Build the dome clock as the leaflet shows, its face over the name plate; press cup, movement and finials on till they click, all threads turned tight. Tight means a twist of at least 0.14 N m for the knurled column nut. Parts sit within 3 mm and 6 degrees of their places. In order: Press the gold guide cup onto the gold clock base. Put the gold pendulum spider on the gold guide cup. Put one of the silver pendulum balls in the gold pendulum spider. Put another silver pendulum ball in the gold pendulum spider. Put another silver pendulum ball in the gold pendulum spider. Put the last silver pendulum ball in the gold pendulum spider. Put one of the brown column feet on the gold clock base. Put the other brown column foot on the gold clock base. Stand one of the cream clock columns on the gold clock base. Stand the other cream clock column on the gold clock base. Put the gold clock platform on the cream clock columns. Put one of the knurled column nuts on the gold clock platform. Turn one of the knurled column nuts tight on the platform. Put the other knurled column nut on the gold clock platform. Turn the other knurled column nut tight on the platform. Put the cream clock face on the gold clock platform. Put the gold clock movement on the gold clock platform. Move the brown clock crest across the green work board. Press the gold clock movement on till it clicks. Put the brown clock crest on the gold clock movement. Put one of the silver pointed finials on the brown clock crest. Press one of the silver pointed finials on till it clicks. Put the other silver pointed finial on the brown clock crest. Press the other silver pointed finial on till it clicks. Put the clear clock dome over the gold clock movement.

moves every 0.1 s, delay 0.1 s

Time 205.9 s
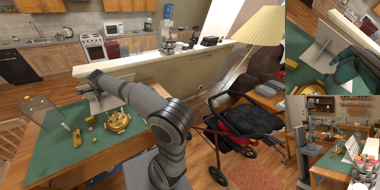C543 R433601349483598493463501593015t513520605i513558605m505536562e517551281

R436528482497500508500
R435528483497500508500
R435528483497500508500
R436528483498500508500
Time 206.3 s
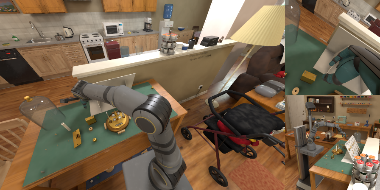C543 R413610343476596489463501593015t513520605i513558605m505536562e508554289

R436529483498500507500
R437531483498500507500
R439533484498500506500
R444538485498500506500
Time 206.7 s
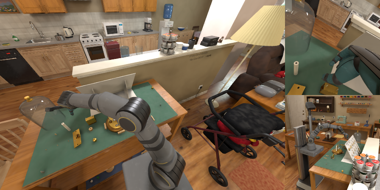C543 R393619338469594487463501593015t513520605i513558605m505536562e494562294

R451541487499500505500
R464540491
R477534494500500503500
R490522498
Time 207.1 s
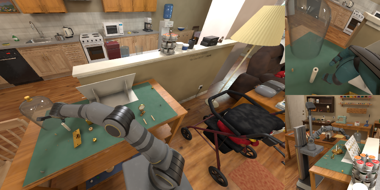C543 R377631333465592485463501593015t513520605i513558605m505536562e482574295

hold
R500504501
hold
hold
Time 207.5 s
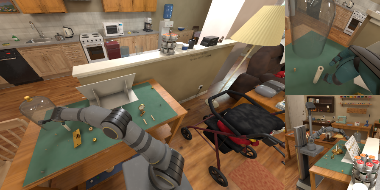C543 R376636333464592485463500593015t513520605i513558605m505536562e479577295

hold
hold
hold
R501498501
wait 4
R497504499
R493509497
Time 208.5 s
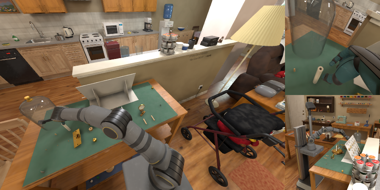C543 R376635333463592485463500593015t513520605i513558605m505536562e479577295

R490515496
R489518496t500503500i500498500
R492517497i500499500
R496514499t500508499i500495499m500500498
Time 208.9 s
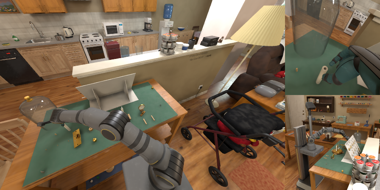C543 R373639332464592485463500593014t513521605i513558605m505536562e476580295

Rt500501500i499500500m499500500
Rt500503499i500497499m499500500
Rt500498500i500500501m500500501
Rt500502500i500499500
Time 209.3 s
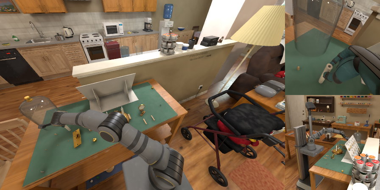C543 R372643332464592485463500593008t513525604i513556605m505536562e475582294

Rt500506499i500495499m501500498
Rt500503500i500497500m500500501
Rt500503501i500497501
Rt500499500i501500500m500500501
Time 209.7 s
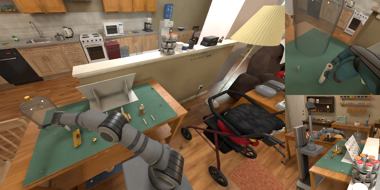C543 R372643332464592485463500593004t513528604i513553605m505536562e475582294

Rt501503499i501497499m500500498
R501499501t500502499i500499499
R501493501t500505499i500496499m500500497
R501485501
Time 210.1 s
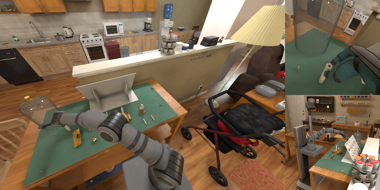C543 R372643332464592485463500593004t513528604i513553605m505536560e475582294

R503476501m500500498
R507469501m500500498
R520462504500499500500
R534458506
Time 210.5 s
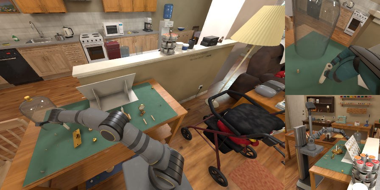C543 R373636332463592485463500593003t513529604i513552605m505536558e476580294

R549458508
R558461509500498500500i501495499
R564467510t501505499m500501499
R567471511500498499500t501506498i501494498m500501498
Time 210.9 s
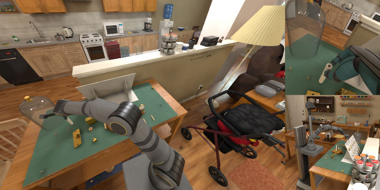C543 R386623334463592485462500592003t513529604i513552605m505536557e487567294

R569474512499498499500t501507498i501493498
R570475512499498499500t501508498m500500498
R570475512499498499500m500500498
R570476512500498499500t501507498m500500498
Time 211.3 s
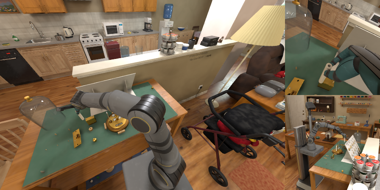C543 R407615338464592484460500592003t513529604i514552605m505537555e504556290

R569476512500498499500
R569476512500498499500
R565477511
R560479510
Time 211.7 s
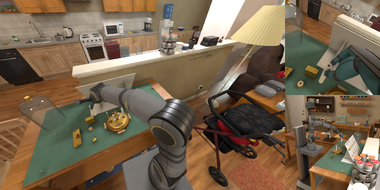C543 R428608341464592484458500591003t513530604i514552605m506537554e518550280

R546485508499499500500
R531492506
R517498504
hold
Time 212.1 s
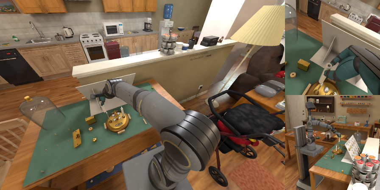C543 R442603343464592483457500590003t513530604i514552605m506537554e524549271

R503500501
hold
hold
R501501501
R502503502500500501500
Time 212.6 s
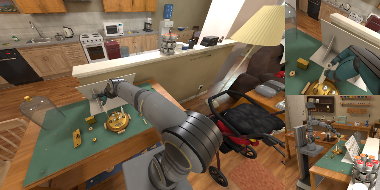C543 R444603343465592483457501590003t513530604i514552605m506537554e524549270

R502504502500500502500
R502504502
R501503501
R501503501
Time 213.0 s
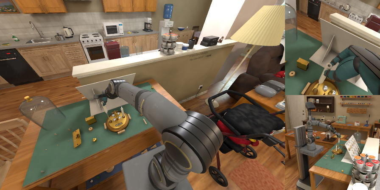C543 R444605344463591483457500590003t513530604i514552605m506537554e525549270

R501503501
R501504501
R500504501
R500504501
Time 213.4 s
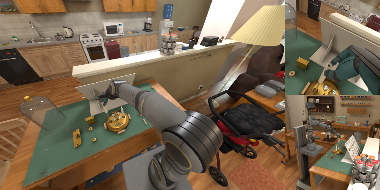C543 R444606344463591483457500590003t513530604i514552605m506537554e525549270

R500503501
hold
hold
hold
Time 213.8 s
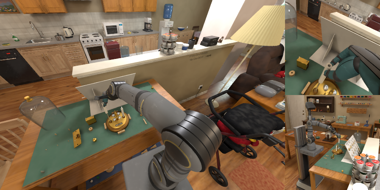C543 R444607344463591483457500590003t513530604i514552605m506537554e524549271

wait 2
R501508500
R501517500
R501526500
R500530501
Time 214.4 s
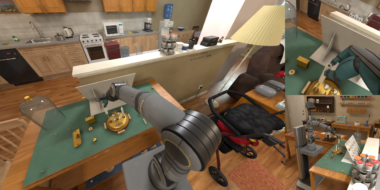C543 R444610344463591483457500590003t513530604i514552605m506537554e524549271

R501533501
R501533501
R501534501
R501533501
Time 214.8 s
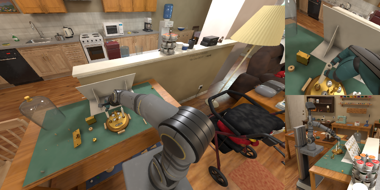C543 R444620344463591483457500590003t513530604i514552605m506537554e523549274

R500531501
R501528501
R501521501
R501515501t501506498i500495498m500500499
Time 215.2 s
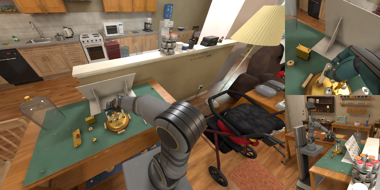C543 R444629344463591483457500590003t513529604i514551605m506537554e521550278

Rt500502500i500498500m500500499
R500504501500501500500t500499500i500501500m500500501
Rt500499500m500500501
Rt500498500i500502500
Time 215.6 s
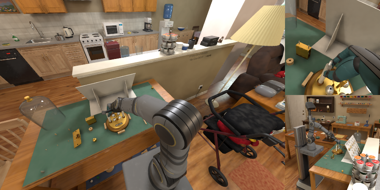C543 R444632344463591483457500591005t513528605i513552605m506537553e520550280

Rt500498500i500503500
hold
Rt500498500i500501500m500500501
Rt500498500m500499504
R501495501t500498500m500499506
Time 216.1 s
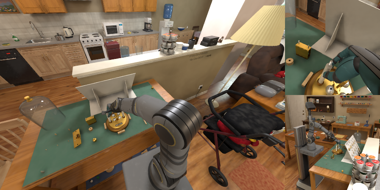C543 R444632344463591483458500591008t513525605i513555605m506537554e520550280

R501489501m500499506
R501478501m500500502
R501467500i499500500m500500502
R500462500m500500502
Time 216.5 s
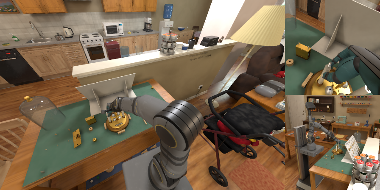C543 R444630344463591483458500591009t513524605i513555605m506536560e521550278

R501464500
R500473501
Rm500501501
R500493501
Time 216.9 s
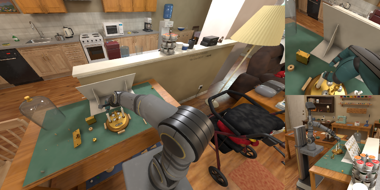C543 R444619344463591483458500591010t513524605i513555605m506536562e523549274

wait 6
R500500501
hold
hold
Rt500498500i500502500
